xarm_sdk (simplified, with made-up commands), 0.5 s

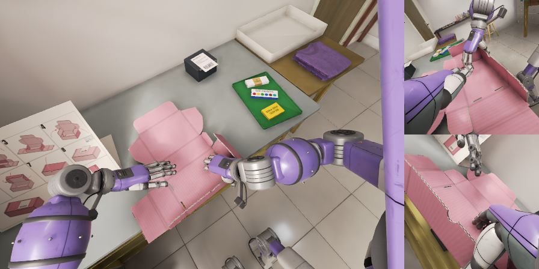R 384 -27 818, 0 -4 -100, 93 36 -2, 96, tips 16 -8 123, 21 106 124, 4 103 125, -12 106 121. L 460 197 876, -20 -1 -98, -5 100 0, 30, tips 56 -104 74, 27 -143 96, 4 -154 101, -17 -145 97. Base. Camera 243 101 1453, 44 -24 -87, -56 -83 -6
right.set_servo_cartesian([384.4, -27.2, 818.1, -178.9, 2.2, 111.0])
right.set_gripper_position(850)
right.move_thumb(16.1, -8.2, 122.8)
right.move_index(21.1, 106.2, 123.7)
right.move_middle(4.3, 103.3, 125.4)
right.move_ring(-12.4, 106.5, 121.4)
left.set_servo_cartesian([459.8, 196.5, 875.8, 179.8, -11.3, -177.3])
left.set_gripper_position(262)
left.move_thumb(55.8, -103.9, 74.3)
left.move_index(26.8, -143.3, 96.3)
left.move_middle(4.0, -153.8, 101.4)
left.move_ring(-17.3, -144.7, 97.2)
base.move(0.0, 0.0, 0.0)

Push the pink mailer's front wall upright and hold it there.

right.set_servo_cartesian([381.4, -28.5, 803.2, -174.9, 2.1, 111.5])
right.set_gripper_position(848)
right.move_thumb(15.3, -8.2, 122.9)
right.move_index(21.1, 106.2, 123.6)
right.move_middle(6.3, 109.6, 127.5)
right.move_ring(-12.4, 106.5, 121.3)
left.set_servo_cartesian([382.0, 247.3, 872.3, 179.9, -7.1, -178.4])
left.set_gripper_position(259)
left.move_thumb(55.8, -104.2, 74.4)
left.move_index(26.8, -143.2, 96.5)
left.move_middle(4.1, -153.7, 101.6)
base.move(0.1, 0.1, 0.0)
